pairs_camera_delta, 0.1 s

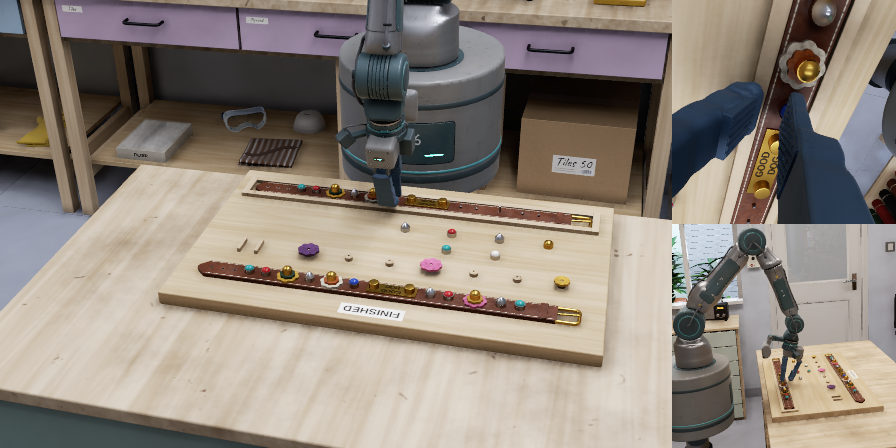R 98 -57 1709, 10 72 69, 25 -69 68, 17. Camera 888, -3 -86 -51

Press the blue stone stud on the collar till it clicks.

position x=+1 y=-7 z=-9 rotation rx=-0.4 ry=-0.1 rz=+0.2
